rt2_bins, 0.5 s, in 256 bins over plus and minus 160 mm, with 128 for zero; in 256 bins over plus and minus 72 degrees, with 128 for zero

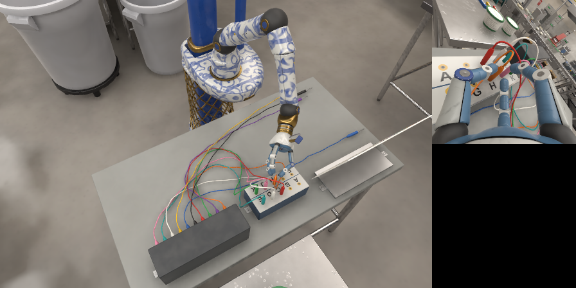R 684 -142 1012, 67 -69 -28, -69 -72 11, 26, tips 0 -22 146, 18 10 146, -18 11 146. Base. Camera 1080 -560 2007, -51 24 -83, 47 88 -4

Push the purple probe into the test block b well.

0 64 197 141 162 143 113 202 128 127 128 129 129 128 127 128 128 128 128 128
